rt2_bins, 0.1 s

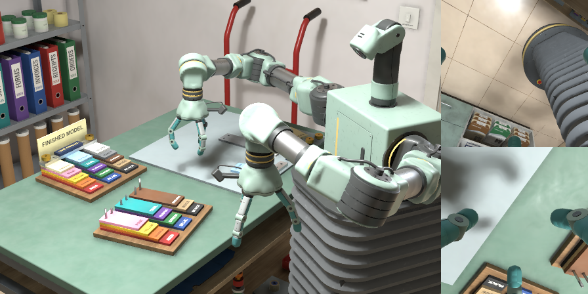R 358 -475 956, 6 5 -100, 78 62 8, 83, tips 0 -50 147, 43 25 146, -43 25 146. L 427 149 1050, 0 0 -100, 0 -100 0, 142, tips 0 82 147, 71 -41 147, -71 -41 147. Base. Camera 976 1303 1840, -33 -84 -43, -93 38 -1

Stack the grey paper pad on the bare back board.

0 110 113 128 127 128 126 103 128 128 128 128 128 128 128 128 128 128 128 128 128 128 128 0 128 128 128 128 128 128 128 128 128 128 128 128
